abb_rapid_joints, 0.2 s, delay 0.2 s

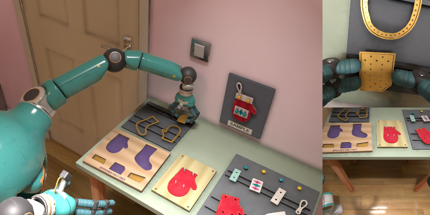R joints 85 70 0 128 110 -82 96, 407 -101 287, 26 76 -60, 96 -28 6, 126, tips 0 -75 146, 12 74 147, -12 74 147. L joints -46 133 46 54 -49 74 156, 535 566 25, 0 -1 -100, -98 17 0, 33, tips 0 26 130, 12 -24 131, -12 -24 130. Torso joints 346. Base. Camera 711 -595 1053, -18 75 -64, 96 27 4
T_ROB_R: MoveAbsJ [85.2,69.9,-0.3,128.3,109.7,-82.4,96.4], vmax, fine, tool0;
T_ROB_R: g_MoveTo 126.1;
T_ROB_R: Set_thumb [0.0,-74.9,145.6];
T_ROB_R: Set_index [11.5,73.6,146.7];
T_ROB_R: Set_middle [-11.5,73.6,146.7];
T_ROB_L: MoveAbsJ [-45.7,133.5,45.8,53.6,-49.4,73.7,156.4], vmax, fine, tool0;
T_ROB_L: g_MoveTo 33.0;
T_ROB_L: Set_thumb [0.0,25.8,129.9];
T_ROB_L: Set_index [11.5,-24.2,130.6];
T_ROB_L: Set_middle [-11.5,-24.3,130.4];
Set_torso [346.0];
Set_base [0.0,0.0,0.0];

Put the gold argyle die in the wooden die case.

T_ROB_R: MoveAbsJ [85.2,69.9,-0.3,128.3,109.7,-82.5,96.3], vmax, fine, tool0;
T_ROB_L: MoveAbsJ [-33.4,123.4,47.9,81.7,-64.3,73.6,156.9], vmax, fine, tool0;
T_ROB_L: g_MoveTo 18.2;
T_ROB_L: Set_thumb [0.0,19.1,127.1];
T_ROB_L: Set_index [11.5,-18.4,128.3];
T_ROB_L: Set_middle [-11.5,-18.9,128.7];
